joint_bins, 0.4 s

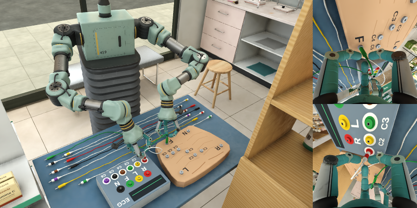R joints 71 17 -80 73 -135 73 53, 647 -3 103, 34 32 -88, -92 32 -23, 19, tips 0 -18 133, 15 8 132, -15 9 133. L joints 70 38 -88 105 -154 80 94, 573 147 88, 45 -13 -88, 67 71 23, 19, tips 0 18 132, 15 -8 132, -15 -9 132. Torso joints 415. Base. Camera 1313 -240 929, -73 32 -61, 37 93 4

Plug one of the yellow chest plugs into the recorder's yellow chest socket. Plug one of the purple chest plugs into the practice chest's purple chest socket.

134 156 129 173 125 149 130 36 128 129 128 128 128 128 130 128 128 141 147 124 157 136 141 126 36 128 128 128 128 128 128 129 128 128 128 128 128 128
